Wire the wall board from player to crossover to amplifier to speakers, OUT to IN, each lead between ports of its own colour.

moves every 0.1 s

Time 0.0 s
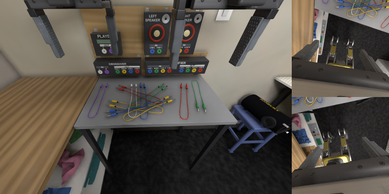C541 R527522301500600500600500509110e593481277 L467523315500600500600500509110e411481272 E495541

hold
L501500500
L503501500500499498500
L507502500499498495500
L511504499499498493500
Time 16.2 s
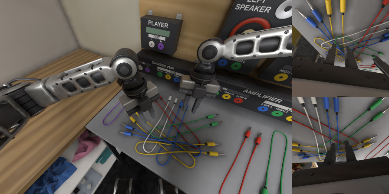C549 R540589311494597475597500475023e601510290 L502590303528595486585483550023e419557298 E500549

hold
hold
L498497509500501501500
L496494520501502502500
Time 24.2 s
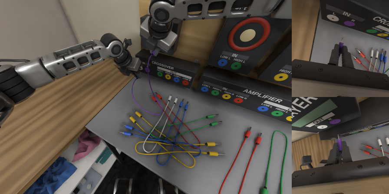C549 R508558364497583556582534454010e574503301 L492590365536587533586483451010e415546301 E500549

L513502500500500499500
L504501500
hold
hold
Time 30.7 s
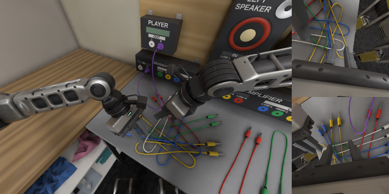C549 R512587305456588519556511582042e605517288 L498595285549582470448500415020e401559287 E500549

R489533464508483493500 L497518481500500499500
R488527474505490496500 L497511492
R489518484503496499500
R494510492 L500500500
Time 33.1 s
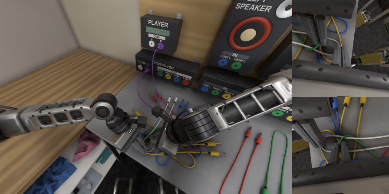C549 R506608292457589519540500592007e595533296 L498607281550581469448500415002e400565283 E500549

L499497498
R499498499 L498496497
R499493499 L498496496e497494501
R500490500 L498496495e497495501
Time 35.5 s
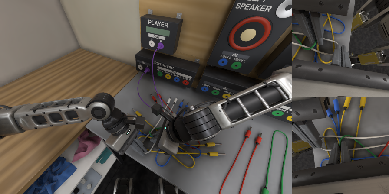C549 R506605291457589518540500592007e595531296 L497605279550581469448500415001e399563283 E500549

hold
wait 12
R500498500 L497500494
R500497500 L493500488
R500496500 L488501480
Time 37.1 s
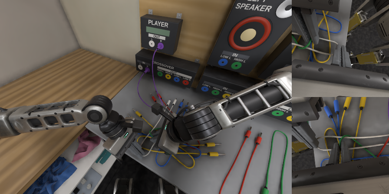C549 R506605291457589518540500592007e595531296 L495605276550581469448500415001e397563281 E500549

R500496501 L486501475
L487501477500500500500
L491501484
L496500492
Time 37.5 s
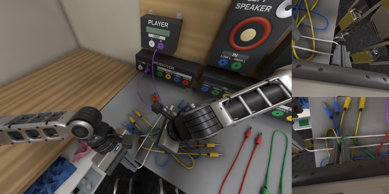C549 R506604292457589519540500592007e596530296 L491605267550581469448500415002e392562275 E500549

hold
hold
L500500500
hold
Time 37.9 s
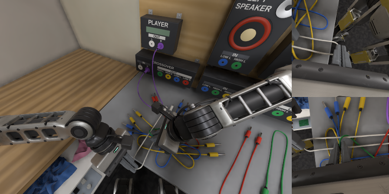C549 R506604292457589519540500592007e596530296 L490605267550581469448500415002e391562275 E500549

hold
hold
hold
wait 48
L500500500500500500519
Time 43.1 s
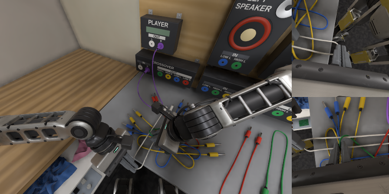C549 R506604292457589519540500592007e596530296 L490605267550581469448500415004e391562275 E500549

hold
hold
hold
L499502500501500501500
L498505501
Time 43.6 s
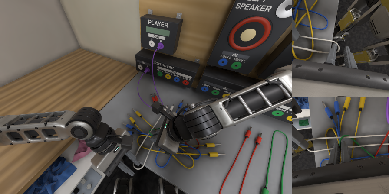C549 R506604292457589519540500592007e596530296 L490605267550581470448500415021e391562275 E500549

L499508500501500501500
L503511498
L505510497
L503506499
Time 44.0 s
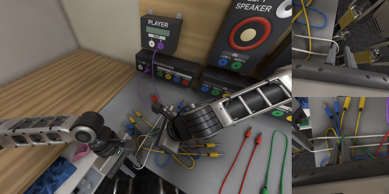C549 R506604292457589519540500592007e596530296 L491609267549582470448500415021e392564275 E500549

hold
hold
L500500500500500500479
hold
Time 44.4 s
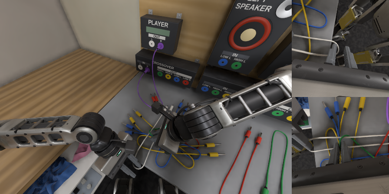C549 R506604292457589519540500592007e596530296 L491610267549582470448500415009e393564275 E500549

hold
hold
hold
hold
R500499500 L499498499500501500500
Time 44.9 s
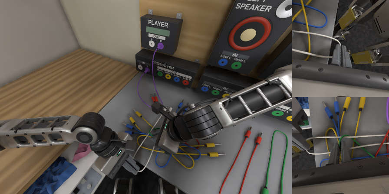C549 R506604292457589519540500592007e596530296 L491610267549582470448500415003e393564275 E500549

R500498500 L498496498499503498500
R500497500 L496493496497507497500
R500496500 L494490494496511495500
R501496500 L492489492495513494500
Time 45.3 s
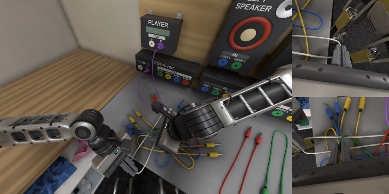C549 R506603292457589518540500592007e596529296 L490607265549579463439500420003e391563275 E500549

R500496500 L488489491494514494500
R500497500 L485490490494514494500
L483490489494514495500
L481491489494514495500
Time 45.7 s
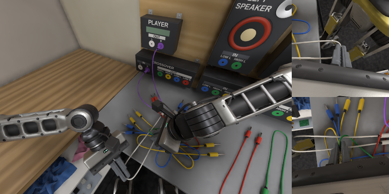C549 R506602292457589519540500592007e596528296 L484602261546570446424500435003e388560273 E500549

L479492489494514495500
L478492488494515496500
L478492487494515496500
L480493489494513497500
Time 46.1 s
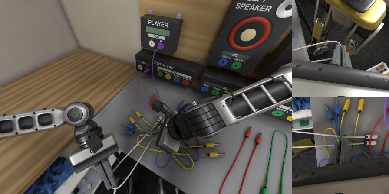C549 R506602292457589519540500592007e596528296 L474599256537562431412500453003e386558271 E500549

L484495492495510498500
L490497495497506499500
hold
hold
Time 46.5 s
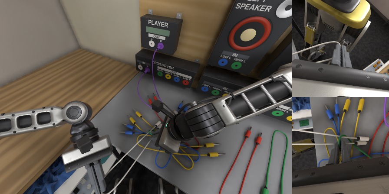C549 R506602292457589519540500592007e596528296 L470597253532558425408500462003e385557270 E500549

hold
L500500500
hold
hold
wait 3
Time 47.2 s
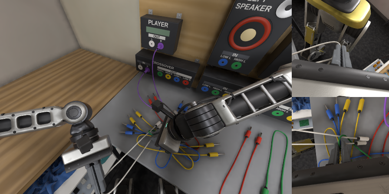C549 R506602292457589519540500592007e596528296 L470597253532558425408500461003e385557270 E500549

hold
hold
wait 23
R500498502 L496501498499502500500
R501495504 L490502497499504500500
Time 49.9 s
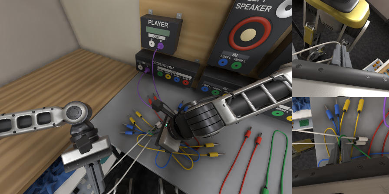C549 R506601292457589518540500592007e596528296 L468597253530557424407500463003e385557270 E500549

R501494505 L484503495499505500500
R501495505 L479503493498507499500
R501496505 L477503492498508499500e492492492
R500497504 L477503492498507500500e492491492
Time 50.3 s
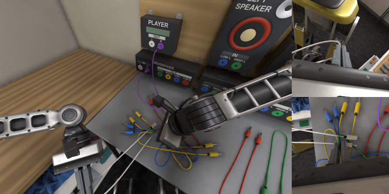C549 R507599294457589519540500592007e597526295 L460599250523555420404500472003e382555267 E500549

R500498503 L477502493498505500500
R500498502 L476501494498504500500
L476500495498503500500
L476499495498501500500
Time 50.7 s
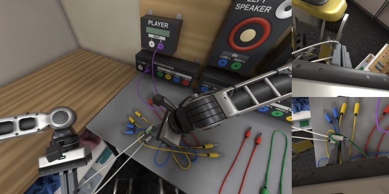C549 R507599295457588518540500592007e597525295 L449599248519553417403500477003e378551261 E500549

L476497495498500499500
L477497496498499499500
L482498498498499500500
L488498498
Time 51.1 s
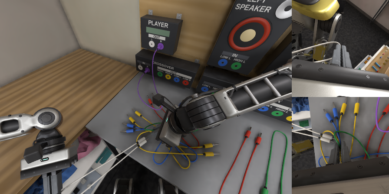C549 R507599295457589519540500592007e597525295 L441598246521550416403500476003e374546254 E500549

L494499499499500500500
hold
hold
hold
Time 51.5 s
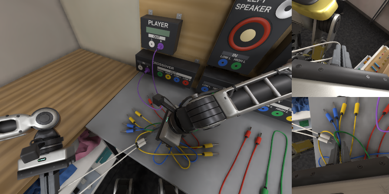C549 R507599295457589519540500592007e597525295 L440598246521550416403500476003e373545253 E500549

hold
hold
L501491505500498500500
L501479511501496500500
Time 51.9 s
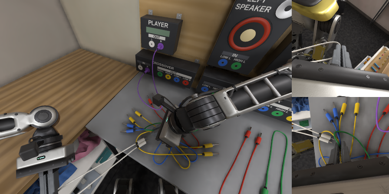C549 R507599295457589519540500592007e597525295 L440595247523550416403500474003e373544253 E500549

L502466517502494500500
R500501499 L503457522501492501500
R499504498 L503453526501491501500
R499509497 L503452527502490501500
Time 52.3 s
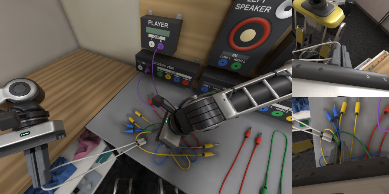C549 R507600294457588519540500592007e597526296 L441577257532553421407500462003e372538251 E500549

R498514496 L504452528504489501500
R497516495 L505453530505488502500
R497516495 L506455532506487504500
R498513496501500501500e496512501 L507456533507486505500
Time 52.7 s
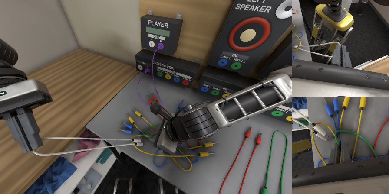C549 R505607292457588519540500592007e595532297 L443557270542561433416500446002e372534253 E500549

R499509498 L507456534508485506500e503489515
R499505499500500500531 L507457534509485506500e506488520
L508459536508485506500e509488526
L509463538507486506500e513489530
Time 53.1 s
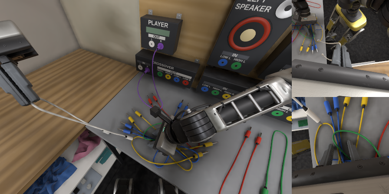C549 R505609292457588519540500592038e594534297 L446539286549573452430500429002e375529262 E500549

L513470542507488506500e517487534
R501499500 L517477545507489505500
R501492501499500497500 L521487548506492503500
R501483502497502493500 L523495549505494501500
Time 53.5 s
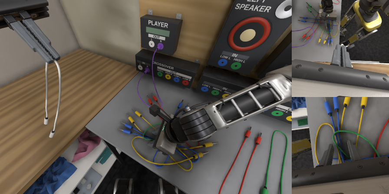C549 R505606292460590518541500591038e593533298 L454530306550580466440503420002e383524278 E500549

R502472504495505490500 L523501550504496500500
R504464506494509488486 L524505550504497500500e528495529
R504461509494516490500e485460503 L525506550505497500500e528494526
R504461513495522493500e490465499 L525506549505497500500e531494525
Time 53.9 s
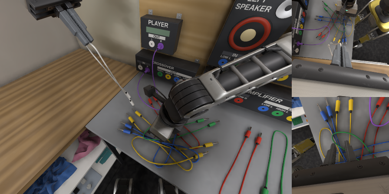C549 R507591295477596516557500582024e587517300 L465531327551581473445508417002e396522291 E500549

R505462516496527496500e495472496 L525506549505497500500e534495523
R505464517497531497500 L525506550505497500500e536494521
R505468518498532499500 L524506550505497499500e539492520
R506472518500532500500 L522508548505497500500
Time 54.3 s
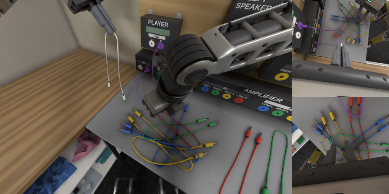C549 R509576303488597521587500549024e585506298 L475533348553582480448513415002e412518301 E500549

R507477518502532501500 L516517535504497501500
R506480518503532501500 L507527518503497501500
R505483518504532501500 L492532492501498500500
R505486518506532500500e489485499 L480530470499500500500
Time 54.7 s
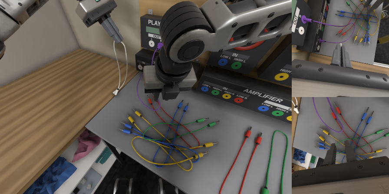C549 R512567311499596529600500502024e583500297 L476544351552584484451515414002e415522303 E500549

R506487518507532499500e486484499 L475528459498501501500
R507488517506530499500e485486499 L476527456497501501500
R506491514504524499500 L477528457496501500500
R503493510503517499500 L477529458496501500500e464515469
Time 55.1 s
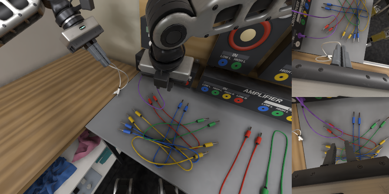C549 R514563317513593534593500463024e578495297 L466556333552583481450511414002e396532292 E500549

R501497505502509499500 L477531459496502501500e468513468
R501499501 L479533461496501501500e472512468
L480535463496501501500e475509468
L481537464496501501500
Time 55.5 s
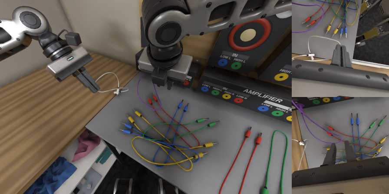C549 R515562318516593534591500458024e576494297 L456570316550583476449506414002e384536278 E500549

L481539465496501501500
L482541467496501500500
L484543470497501500500
L485544472498501501500
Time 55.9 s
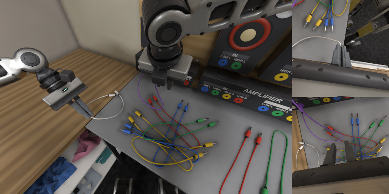C549 R515562318516593534591500458024e576494297 L449589302550582471448501415002e376540264 E500549

L487547476
L490547481
L493539486
L495527491500500500500
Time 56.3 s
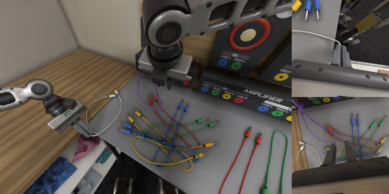C549 R515562318516593534591500458024e576494297 L445607295549582470448500415002e374543257 E500549

L497514495
L499504499
hold
hold
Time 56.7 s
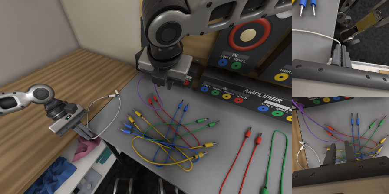C549 R515562318516593534591500458024e576494297 L445609294549582470448500415002e374543257 E500549

hold
hold
hold
L497500495
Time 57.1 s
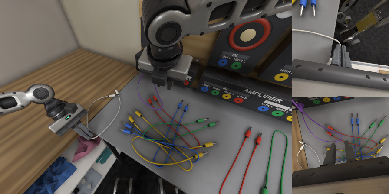C549 R515562318516593534591500458024e576494297 L445609294549582470448500415002e374543257 E500549

L495500490500500500520
L494500489
L495499492
L495497496
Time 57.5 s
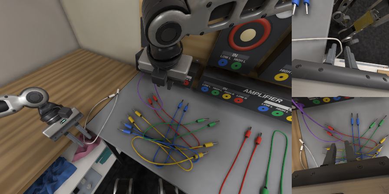C549 R515562318516593534591500458024e576494297 L442608290549582470448500415022e373541253 E500549

L494493500
L490485504
R500498500 L487478508
R498490500500499500500 L492477509500499500500
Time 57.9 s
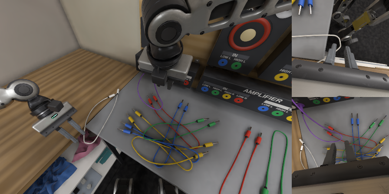C549 R515561318516593534591500458024e576494297 L438601292549582471448501415022e372539251 E500549

R495480503500498500500 L499478511500497500500
R484474511501493499500 L505479523500493501500
R474475519502488499500 L509481537500488502500e506502521
R468491526502485499500 L510487541501485502500
